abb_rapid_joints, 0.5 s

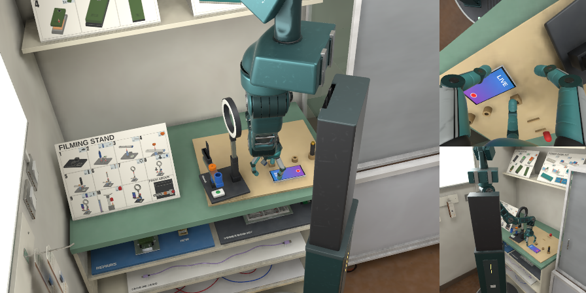R joints 66 25 55 -26 -110 -43, 192 -365 60, 1 -1 -100, 90 -43 1, 87, tips 0 -52 153, 45 26 153, -45 26 153. Torso joints 830. Base. Camera -242 1002 1375, 33 -70 -64, -93 -37 -7
MoveAbsJ [66.2,25.1,55.4,-26.2,-110.0,-43.1], vmax, fine, tool0;
g_MoveTo 87.2;
Set_thumb [0.0,-51.7,152.8];
Set_index [44.8,25.9,152.7];
Set_middle [-45.2,26.1,152.9];
Set_torso [829.9];
Set_base [0.0,0.0,0.0];

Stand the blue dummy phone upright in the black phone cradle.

MoveAbsJ [65.8,27.1,51.8,-25.9,-109.7,-41.6], vmax, fine, tool0;
g_MoveTo 87.8;
Set_thumb [0.0,-52.0,152.9];
Set_index [45.5,26.2,152.6];
Set_middle [-45.5,26.2,152.9];
Set_base [-0.2,0.0,0.0];
